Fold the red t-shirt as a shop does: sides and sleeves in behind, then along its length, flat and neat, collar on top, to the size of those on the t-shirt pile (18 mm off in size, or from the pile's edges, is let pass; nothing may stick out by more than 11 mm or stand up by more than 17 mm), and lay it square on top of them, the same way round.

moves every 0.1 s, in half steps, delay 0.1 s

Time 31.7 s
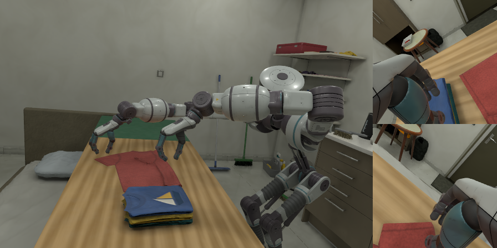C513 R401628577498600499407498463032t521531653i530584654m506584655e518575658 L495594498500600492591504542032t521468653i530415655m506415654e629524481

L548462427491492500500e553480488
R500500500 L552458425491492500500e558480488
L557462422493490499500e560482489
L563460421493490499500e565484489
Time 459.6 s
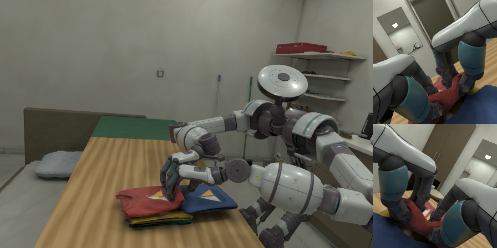C513 R497619479465587466426452452000t520544654i530566655m503563656e500603621 L502619464453588511588547499000t524456654i529433656m503439655e660595425

R474498487 L473500485 B485500500
R474500487e500492496 L474500487 B486500500
R477500488 L477500488 B487500500
R480500489 L480502489 B488500500
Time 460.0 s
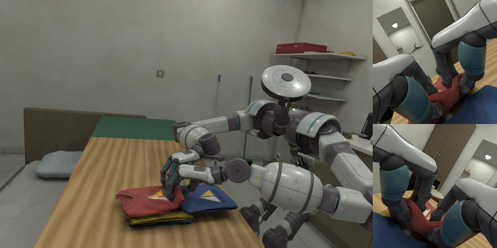C513 R497619480465587466426452452000t520544654i530566655m503563656e506602622 L502619464453588511588547499000t524456654i529433656m503439655e661596429

R481502490 L482502489 B489500500
R483500491 L483500491 B490500500
R486500492 L484500493 B491500500
R487500494 L487500494e493496499 B493500500
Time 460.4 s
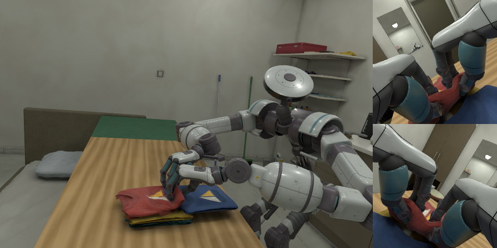C513 R498619480465587466426452452000t520544654i530566655m503563656e510602624 L502619464453588511588547499000t524456654i529433656m503439655e662596432

R490500494 L490500494e493494499 B495500500
R494500497 L493500495 B496500500
R496502498
hold
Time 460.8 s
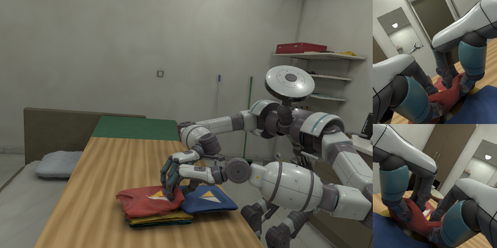C513 R498619480465587466426452452000t520544654i530566655m503563656e512602624 L502619464453588511588547499000t524456654i529433656m503439655e662595433

hold
hold
R500496500t505531488i499481492m504492495
R500492500t502501499i500509501m502514501
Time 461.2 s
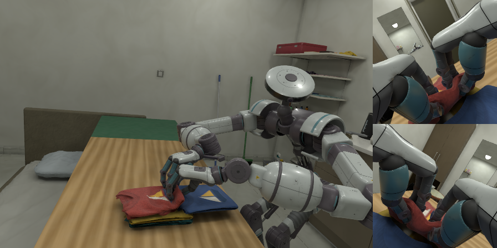C513 R498619480465587466426452452000t520544654i530566655m503563656e512602624 L502619464453588511588547499000t524456654i529433656m503439655e662595433

R498490501t501466501i499537502m501544501
R498494501t501453500i498550499m501550499 L500500500
R498496501t500457498i499540497
R498500501t500468496i499519497m501516497
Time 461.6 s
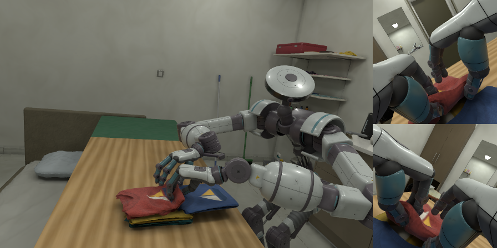C513 R497617480465587465426452453073t522515655i530608656m505610656e512601624 L502619464453588511588547499000t524456654i529433656m503439655e662595433

Rt499476496i500505499
R498506501t501481496
R500506500t500485496
R500506500
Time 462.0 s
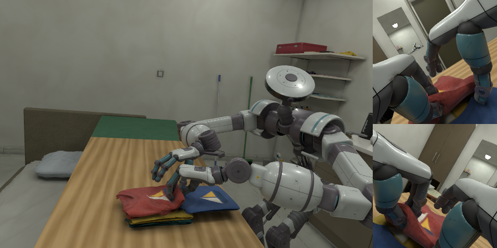C513 R497616480466587466426452452103t522495652i530618654m505619654e512600624 L502619464453588511588547499000t524456654i529433656m503439655e662595433

R498508501t499492498
R497506502t499498500
R497504502t499501500
R499502503t498502500
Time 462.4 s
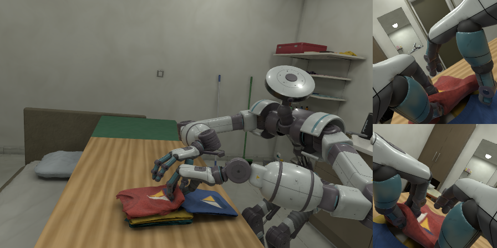C513 R497615480466588466426453452109t523488651i530618654m505619654e512600624 L502619464453588511588548499000t524456654i529433656m503439655e662595433

R507494508t497504501
R514482517t497505501
R521474525499498503500t499506502e495484519
R523472528502498503500t501505501
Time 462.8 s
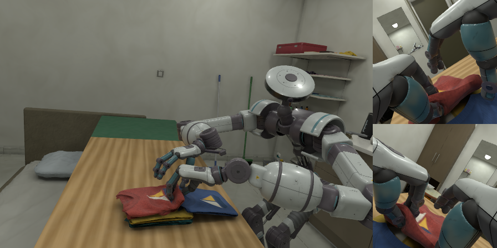C513 R499613483466587466426452452105t520493652i530618654m505619654e511600626 L502619464453588511588547499000t524456654i529433656m503439655e662595433

R521472529505496504500t501504501
R522474531506494506500
R521474534506494506500
R522474536507494505500
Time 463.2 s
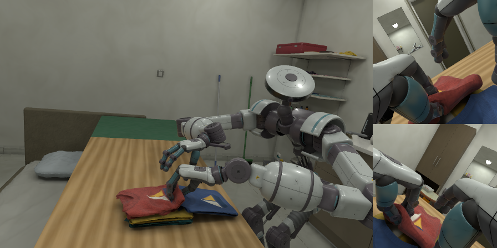C513 R503608489463587467430451449100t521497653i530618654m505619654e510596630 L502619464453588511588548499000t524456654i529433656m503439655e662595433

R524478535508492507500e492474527 Lt501469488i500523490m504510495
R527486535510490510500e492472530 Lt500475492i500519493m503508496
R529494539513488511500e494476533 Lt500480494i502515495m502506497
R532496540515486514500e495476535 Lt499481494i502516494
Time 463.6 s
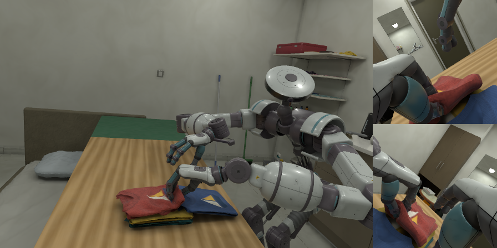C513 R509604496460586470436450442100t521498653i530618654m505619654e509592636 L502619464453588511588547499000t524456654i529433656m505438655e662595433

R531496542516484516500 Lt499480493
R532500540516484516500
R519500526512490509500
R508500509
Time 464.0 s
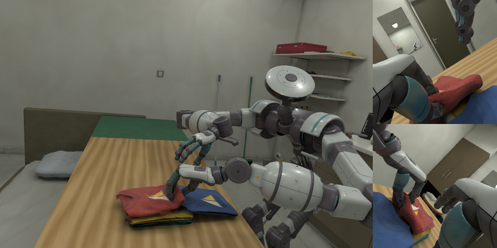C513 R515603505453584474449450430100t521498653i530618654m505619654e508587643 L502619464453588511588547499000t525456654i530433656m505438656e662595433

hold
hold
hold
hold
R507500505502496503500
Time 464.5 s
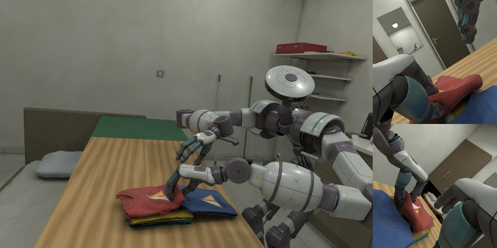C513 R515603505453585475449451429100t521498653i530618654m505619654e508587644 L502619464453588511588547499000t525456654i530433656m505438656e662595433

R516502507505494509500
R522502510507492512500
R524504509510492513500
R527506510510490513500e499484503
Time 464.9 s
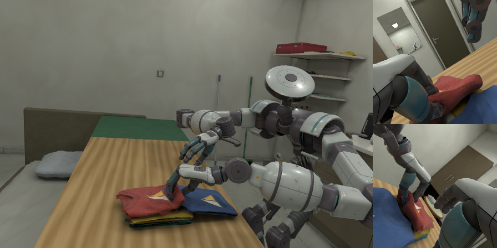C513 R518603507449582476456450425100t521498653i530618654m505619654e508586645 L502619464453588511588547499000t525456654i530433656m505438656e662595433

R529506511511490515500e498482501
R532506512512488516500e499484498
R536508512514488517500e497486495
R540512510514488517500e499486489
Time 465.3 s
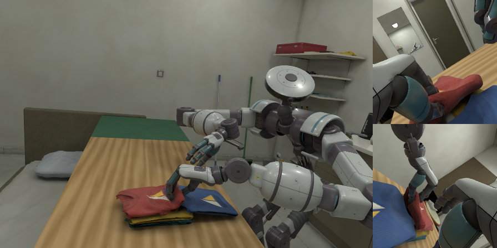C513 R524605510442578478467452419100t521498653i530618654m505619654e508583645 L502619464453588511588547499000t525456654i530433656m505438656e662595433

R542510509514486520500
R542512506515486522500
R544516505516486521500
R547518501516486521500e499484470
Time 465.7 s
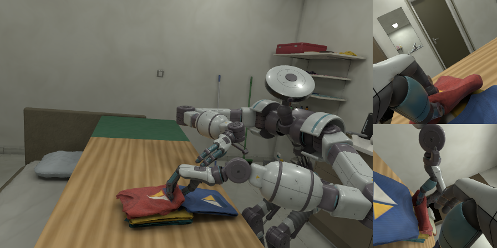C513 R532607511433571479482457412100t521498653i530618654m505619654e507581643 L502619464453588511588547499000t525456654i530433656m505438656e662595433

R549518497515486519500e499484466
R552518494514486520500e501488458
R554524494514488517500e501494453
R553526493515488519500e503492448
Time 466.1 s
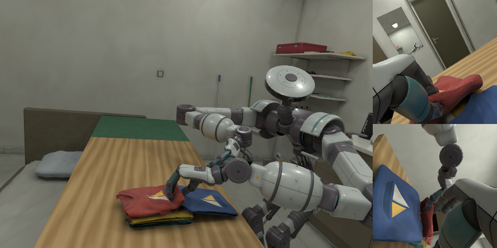C513 R542610511425563479497465406100t521498653i530618654m505619654e507578636 L502619464453588511588547499000t525456654i530433656m505438656e662595433

R553528493515488519500e504496447
R552528491514486520500e508496445
R551532489513486518500e510498444
R546532488512488516500 Lt499479493
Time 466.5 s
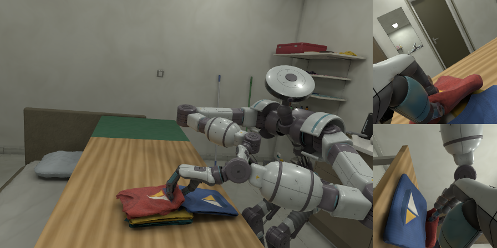C513 R552615509419554477510475404100t521498653i530618654m505619654e508577625 L502619464453588511588547499000t525456654i530433656m505438656e662595433

R543532487512490514500 Lt499480493
R541536483511492512500
R541536475509492511500e517512437 Lt499479493
R537538468506494510500e516512438
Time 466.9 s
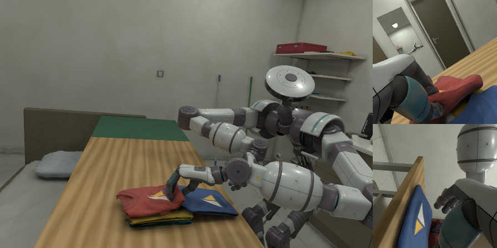C513 R561622506415547476519484403100t521498653i530618654m505619654e510578614 L502619464453588511588547499000t525456654i530433656m505438656e662595433

R531536466507494508500e519512443
R524536466506494506500e517514453 Lt499480493
R518534467506494506500e517510458
R512532468503496505500
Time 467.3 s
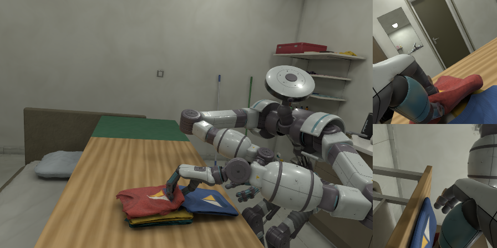C513 R567629499413543474524489403100t521498653i530618654m505619654e514581602 L502619464453588511588547499000t525456654i530433656m505438656e662595433

R507528468502496503500
R503526469502498503500
R502520471
R502512483
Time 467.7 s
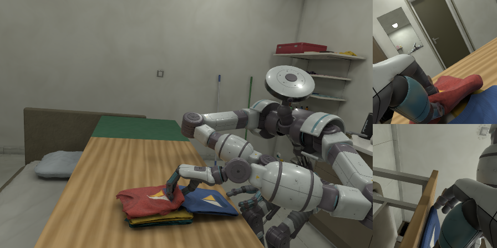C513 R568635493412540473526492404100t521498653i530618654m505619654e517584596 L502619464453588511588547499000t525456654i530433656m505438656e662595433

R502504495502498499500
hold
hold
R497502499 L500494500499500503500t499479493
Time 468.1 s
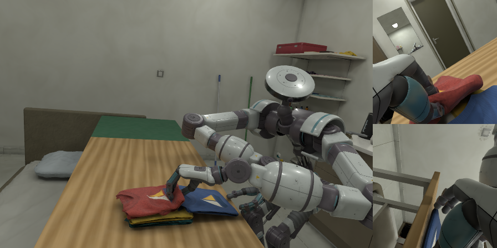C513 R569636491413541473526492404100t521498653i530618654m505619654e518585594 L502619464453588511588547499000t525456654i530433656m505438656e662595433

R494502497 L503488501499500507500t499478493i499517494m501508496
R492504498 L503486501498502508500
R493502499e498494504 L503486501498502508500t499477492i499518493
R493504499e499494503 L503486501498502508500
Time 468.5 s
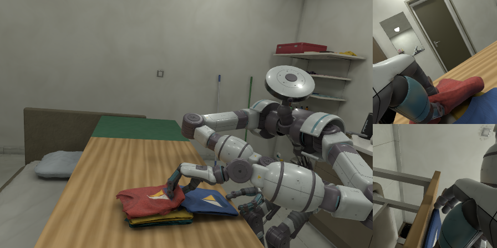C513 R567637491413541473526492404100t521498653i530618654m505619654e517585595 L503617464449586510586551498000t525456654i530433656m505438656e663596433

R492502498 L504488502499502507500t499476491i499518493m501508495
R492502498 L504488502499502507500t499475491
R492502498 L504490502498502505500i499519492m502509495
R492500498 L504492502498502505500t499474490i499520492
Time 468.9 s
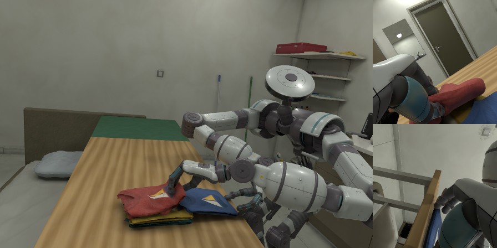C513 R566637490413541473526492404100t521498653i530618654m505619654e517584596 L503614465445583510583555496000t525456654i530433656m505438655e665596433

R492500498 L502494503498502505500
R493500499 L504496502498502505500t500473490i499521492
R493500499 L505494502498504505500t500472489
R492498498 L508494502500504504500i499522491m500510494
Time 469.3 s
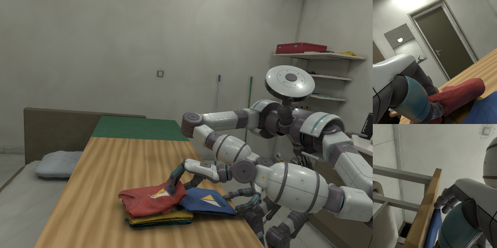C513 R564637490413541473526492404100t521498653i530618654m505619654e517584597 L504613465442581510581558494000t525456654i529433656m506438656e666596433

R491496496 L510494506500504504500t500471489i499522491
R492496498 L511498507500504504500t500470488i501523490m501511494
R492494498499500498500 L512496505498504505500
R491492496 L512496505499504503500t501469488
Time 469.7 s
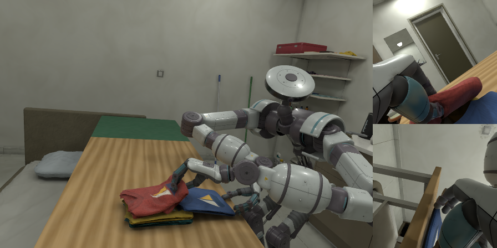C513 R563636490413541473526492404100t521498653i530618654m505619654e516583598 L505612466440579511579561492000t523456654i525433656m506438655e669596432

R489490497 L511496507499504503500i504524490
R489490497e496484505 L511498507499504503500t501468487i504525490
R487490498501500497500 L510500506499504503500t501467487m500512494
R486490496 L508498502t500467486i499526489
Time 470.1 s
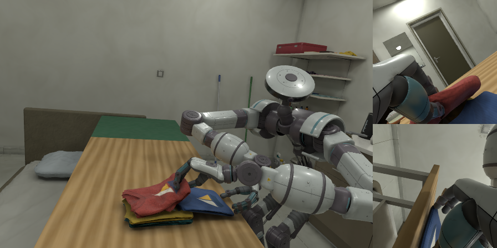C513 R561634489413541473526492404100t522498653i530618654m505619654e515582599 L508611467439578512577562489000t525456654i530433656m506438655e671595432

R486490496 L505498502t500466486
R486488496 L504500502500502500500t500465485
R485486497501500497500 Li498527488m503510494
R484486495i499499500 L503500501500502500500t501464485m503511494
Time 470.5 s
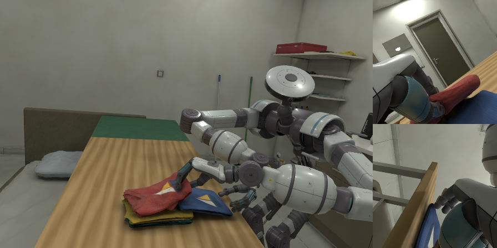C513 R558632488414543473526492404100t522498653i530618654m505619654e514580601 L509611468438578513577563488000t525455654i530433656m504440655e673595432

R484488495501500497500 L502500503500502500500t501463484
R484488495501500497500 Lm500512493
R484488495501500497500 L501500502500502500500t500462483i497528487
R484488495501500497500e496484509 L503500501m502512493
